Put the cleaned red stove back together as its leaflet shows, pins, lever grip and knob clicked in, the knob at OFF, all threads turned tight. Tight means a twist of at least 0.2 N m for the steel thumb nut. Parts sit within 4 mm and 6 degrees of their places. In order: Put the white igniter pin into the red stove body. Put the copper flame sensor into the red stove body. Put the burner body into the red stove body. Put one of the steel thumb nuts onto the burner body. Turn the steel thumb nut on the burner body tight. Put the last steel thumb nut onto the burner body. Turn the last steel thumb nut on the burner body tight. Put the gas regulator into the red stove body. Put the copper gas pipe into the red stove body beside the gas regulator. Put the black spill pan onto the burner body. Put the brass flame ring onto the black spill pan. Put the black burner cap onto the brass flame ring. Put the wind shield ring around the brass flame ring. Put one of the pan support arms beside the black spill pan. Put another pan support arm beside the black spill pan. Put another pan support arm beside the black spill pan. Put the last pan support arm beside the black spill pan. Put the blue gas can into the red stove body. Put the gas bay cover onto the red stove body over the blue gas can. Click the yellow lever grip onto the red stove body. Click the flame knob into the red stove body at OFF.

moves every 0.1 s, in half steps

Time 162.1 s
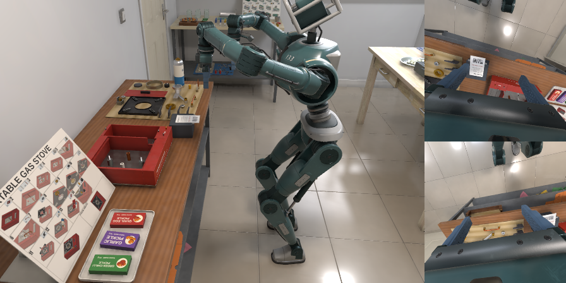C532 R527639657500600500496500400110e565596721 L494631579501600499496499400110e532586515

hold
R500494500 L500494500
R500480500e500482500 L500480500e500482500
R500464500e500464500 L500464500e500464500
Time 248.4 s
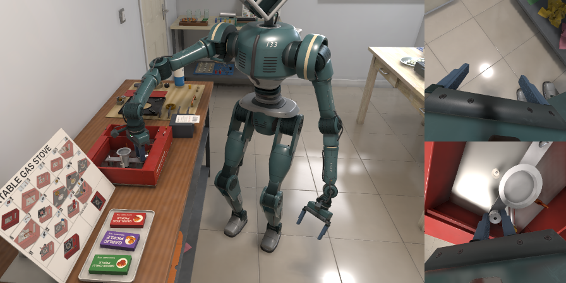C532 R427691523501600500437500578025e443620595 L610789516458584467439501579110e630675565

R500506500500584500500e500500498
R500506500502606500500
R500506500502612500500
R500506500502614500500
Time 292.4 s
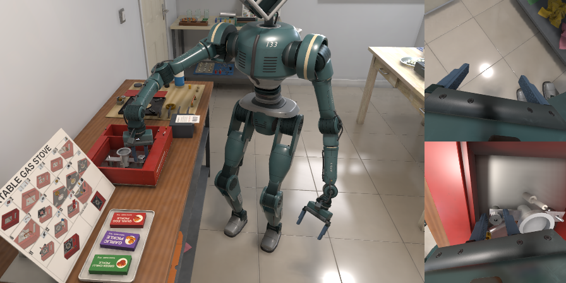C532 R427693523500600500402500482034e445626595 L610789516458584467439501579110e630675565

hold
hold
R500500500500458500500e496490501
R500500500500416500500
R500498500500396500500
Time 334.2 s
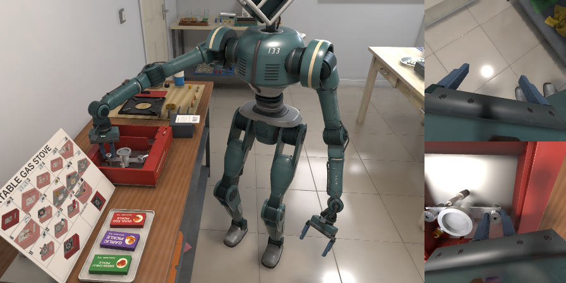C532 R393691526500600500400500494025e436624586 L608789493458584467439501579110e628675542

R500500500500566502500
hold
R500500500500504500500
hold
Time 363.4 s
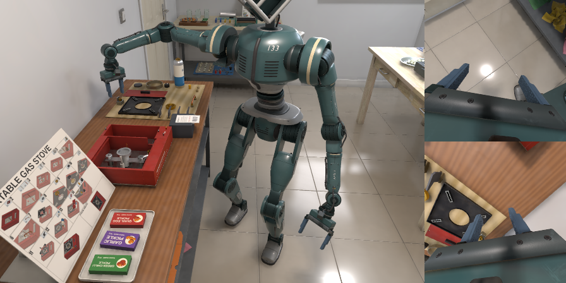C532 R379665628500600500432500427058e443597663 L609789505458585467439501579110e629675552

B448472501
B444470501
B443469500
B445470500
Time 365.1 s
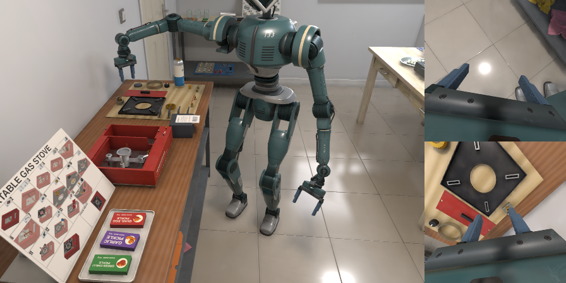C532 R382665675500600500432500427058e447597713 L613789553458584467439501579110e633675603

R500526500e500526500 L498524500e501526502
R500540500e500540500 L500540500e498540500
R500550500e500544500 L500552500e484548488
R500552500e499544498 L500554500e480548483
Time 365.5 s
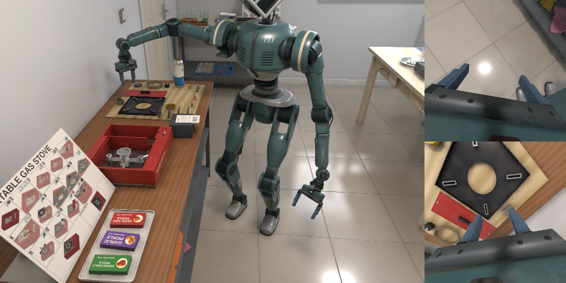C532 R382673676500600500432500427058e447604713 L613797553458584467439501579110e631682602

R500548500e500542500 L500548498e490544489
R500544500e500544500 L500544500e497542495
R500540500e500542500 L500542500e500542500
R500540500e500542500 L500542500e500542500
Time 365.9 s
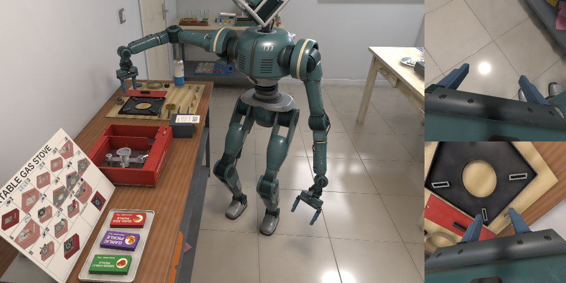C532 R382683675500600500432500427058e447613713 L613807553458584466439501579110e629691600

R500540500e500542500 L500540500e505542505
R500540500e500542500 L500540500e505542505
R500536500e500542500 L502536500e512540509
R500526500e501538502 L500528500e522534518
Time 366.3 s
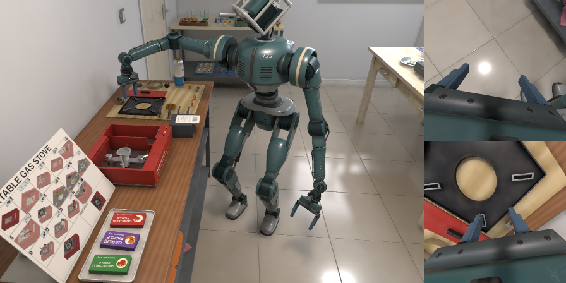C532 R382691675500600500432500427058e447622713 L613815553458584467439501579110e631700601

R500512500 Le517518514
L500502500
R500500500
hold
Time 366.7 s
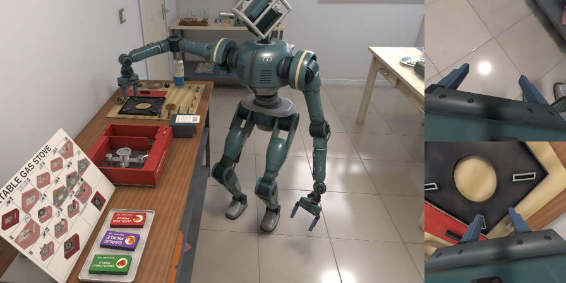C532 R382692675500600500432500427058e447624713 L613817553458584467439501579110e633702603

hold
hold
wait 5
R500502498
hold
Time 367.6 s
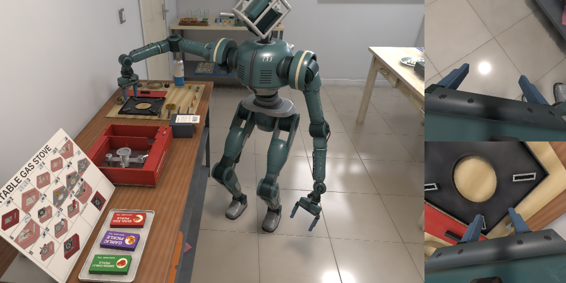C532 R382693675500600500432500427058e447624713 L613817553458584467439501579110e633702603

hold
hold
R483490502500486500500
R467480502500472500500
R460478503500466500500
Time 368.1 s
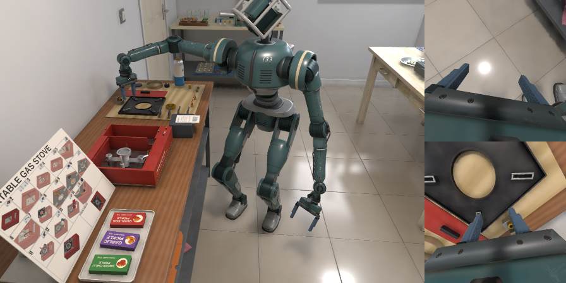C532 R379691676500600500439500421058e445626711 L613817553458584467439501579110e633702603

R462482503500466500500
R462486505500466500500
R460488505502466500500
R462492503502466500500
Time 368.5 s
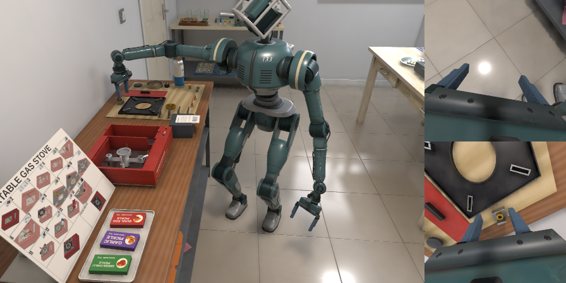C532 R371687676500600500461500408058e441631704 L613817553458584467439501579110e633702603

R465494502500468500500
R479498503500480500500
hold
R500500502502498500500
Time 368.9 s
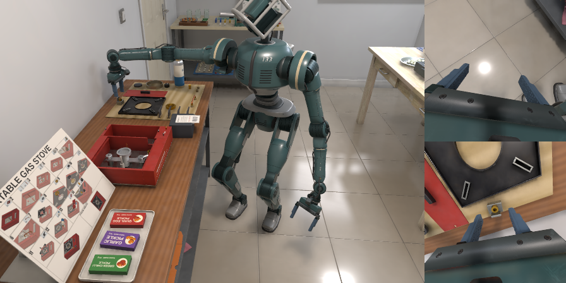C532 R366687677500600500475500403058e439634697 L613817553458584467439501579110e633702603

hold
hold
hold
hold
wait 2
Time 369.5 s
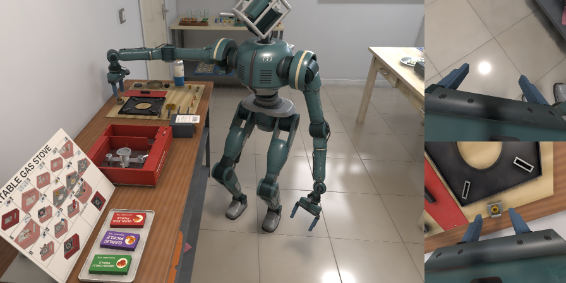C532 R366687677500600500475500403058e439634697 L613817553458584467439501579110e633702603

R498520501
R495540503498500500500
R496552501
R498550501
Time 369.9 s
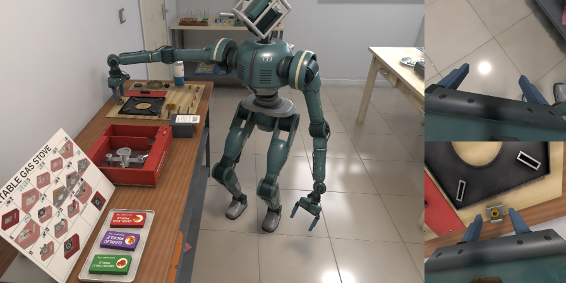C532 R365695677500600499475500403058e438636696 L613817553458584467439501579110e633702603

R500540500
R500528500
R500514500
hold
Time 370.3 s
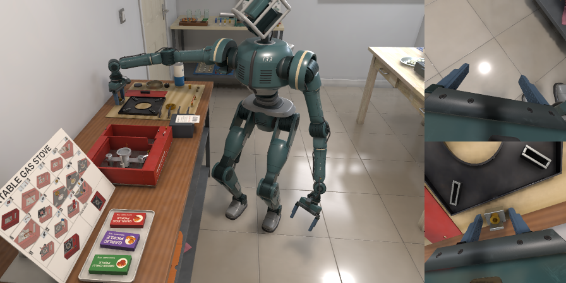C532 R365700677500600499475499403058e438638695 L613817553458584467439501579110e633702603

R500500500
R500500500500500500460
R500500500500500500460
R500500500500500500460
hold
R500500500500500500460
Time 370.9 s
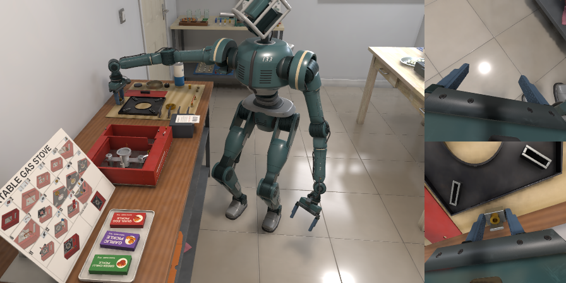C532 R365700677500600499475499403040e438638695 L613817553458584467439501579110e633702603

R500500500500500500460
R500500500500500500490
R500500500500500500490
R500500500500500500490
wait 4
R512478478500498500500
R526458453
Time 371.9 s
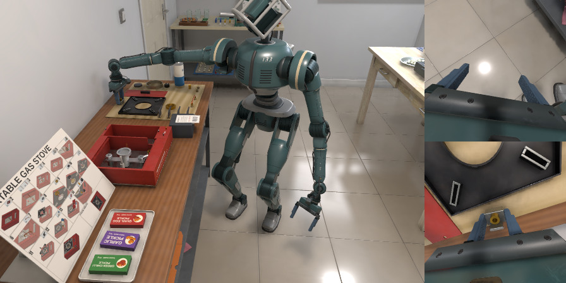C532 R366699676500600499476499403039e439637696 L613817553458584467439501579110e633702603

R542452430500496500500
R549458417
R553464410500496498500
R553464408
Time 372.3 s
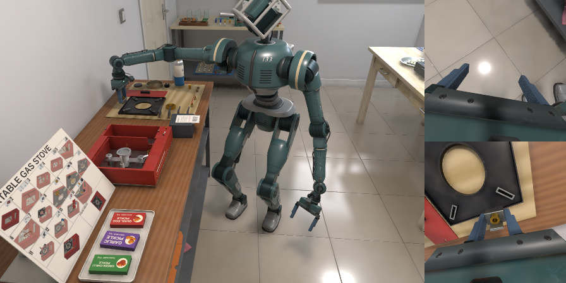C532 R376689659500600500478500402039e440634700 L613817553458584467439501579110e633702603

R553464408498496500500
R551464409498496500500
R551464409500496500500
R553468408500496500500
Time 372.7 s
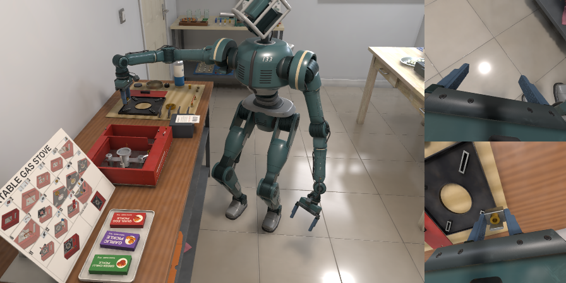C532 R387682640500600500481500402039e438636695 L613817553458584467439501579110e633702603

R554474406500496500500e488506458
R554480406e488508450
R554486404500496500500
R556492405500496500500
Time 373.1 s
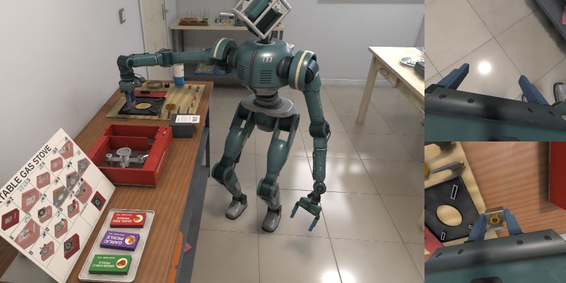C532 R399677621500600500483500401039e435638685 L613817553458585467439501579110e633702603

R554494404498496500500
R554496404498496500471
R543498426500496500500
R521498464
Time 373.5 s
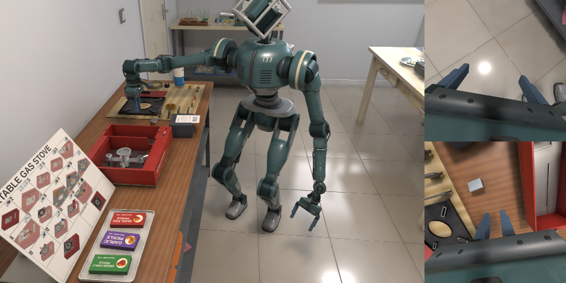C532 R410676602500600500486500401018e434642670 L613817553458584467439501579110e633702603

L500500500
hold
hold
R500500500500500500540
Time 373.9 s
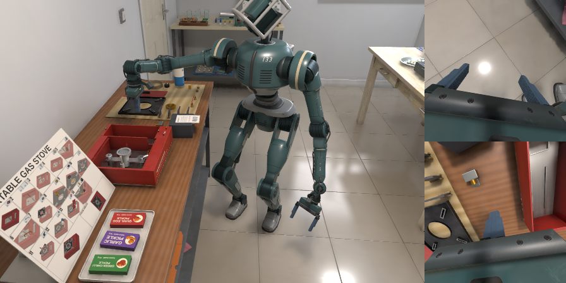C532 R410676601500600500486500401000e434642670 L613817553458584467439501579110e633702603

R500500500500500500540
R500500500500500500540
R500500500500500500540
R500500500500500500540
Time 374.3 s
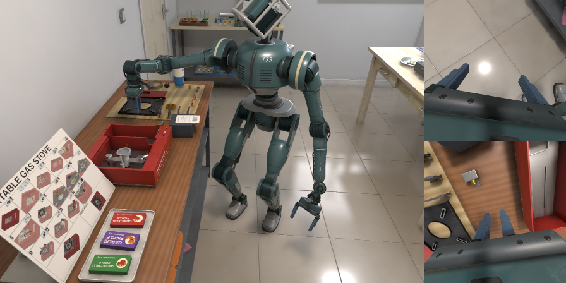C532 R410676601500600500486500401022e434642670 L613817553458584467439501579110e633702603

R500500500500500500540
R500500500500500500535
hold
hold
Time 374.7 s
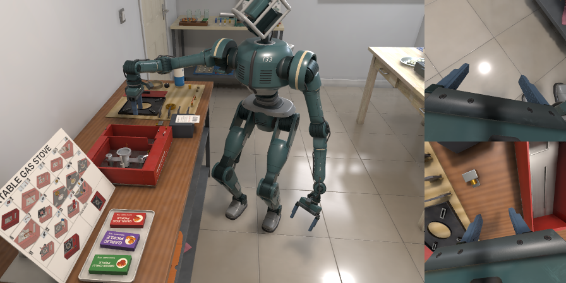C532 R410676601500600500486500401063e434642670 L613817553458584467439501579110e633702603

hold
hold
hold
R509496506500488502488
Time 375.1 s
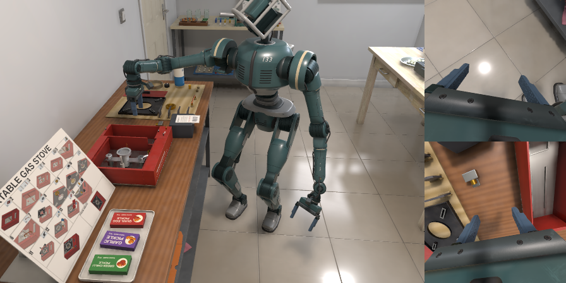C532 R410676601500600500487500401070e434642670 L613817553458584467439501579110e633702603

R518494513501474504500
R521496515501466506500
R523500516501464506500
R525502516499462504500
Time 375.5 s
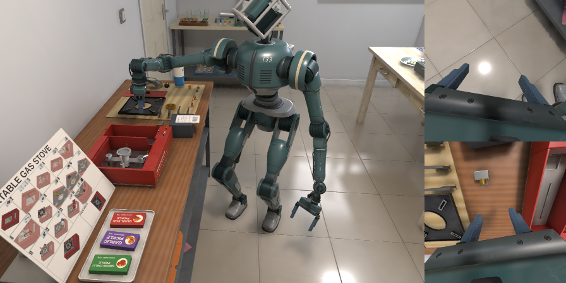C532 R414675604496600499508500400059e435641675 L613817553458584467439501579110e633702603

R525502516499462504500
R523504516499462506500
R523504516499462506500
R525504516499464506500
